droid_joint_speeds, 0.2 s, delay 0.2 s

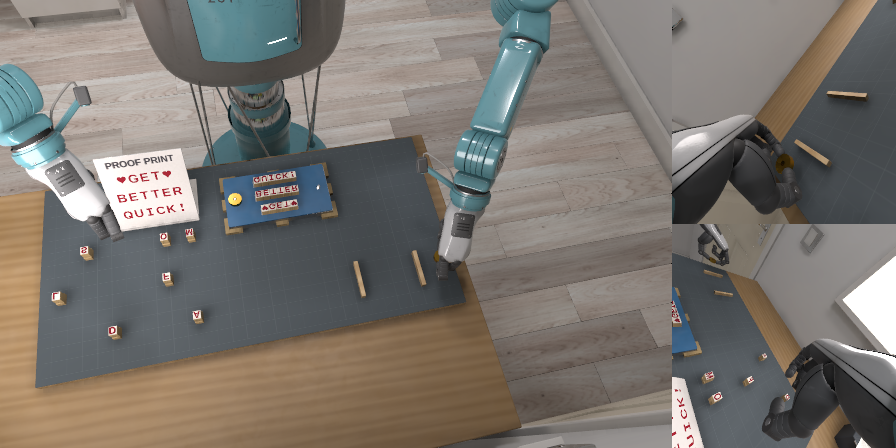R joints 77 71 -73 121 66 -58 29, 480 -271 185, 0 0 -100, 91 41 0, 21, tips 17 22 106, 17 72 107, 6 44 74. L joints 80 48 -95 82 63 -36 27, 601 270 51, 0 0 -100, -94 33 0, 10, tips 17 -29 106, 18 -64 108, 6 -45 63. Torso joints 295. Base. Camera 868 -30 876, -41 14 -90, 22 97 5

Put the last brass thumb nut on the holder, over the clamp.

[0.00, 0.00, 0.00, -0.01, 0.00, 0.00, 0.00, 0.77, 0.000, 0.000, 0.000, 0.000, 0.000, 0.000, 0.000, 0.000, 0.000, -0.31, 0.00, 0.18, 1.04, -1.11, -0.96, 1.57, 1.00, 0.000, 0.000, 0.000, 0.000, 0.000, 0.000, 0.000, 0.000, 0.000, 0.000, 0.000, 0.000, 0.00]
